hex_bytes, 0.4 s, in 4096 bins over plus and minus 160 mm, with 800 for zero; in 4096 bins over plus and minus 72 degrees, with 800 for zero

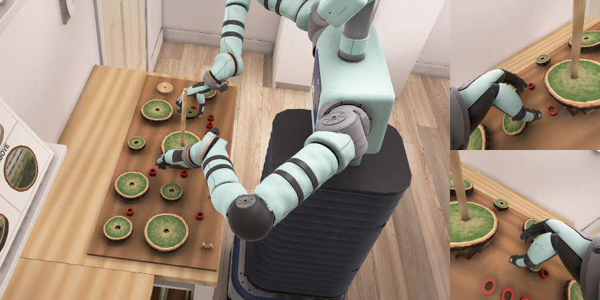R -8 1013 1125, -5 93 -35, -99 0 15, 40, tips 15 14 105, 20 65 105, 5 67 105. L -37 1002 887, 4 94 34, 99 -1 -11, 55, tips 12 -6 104, 17 -73 105, 3 -73 105. Base. Camera 1083, 7 72 69, 99 -10 0

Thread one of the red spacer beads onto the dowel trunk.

45D8317408608006F17C47F47FF80080080080080080080075A75968977084D961511800800800800800800800800800800800800
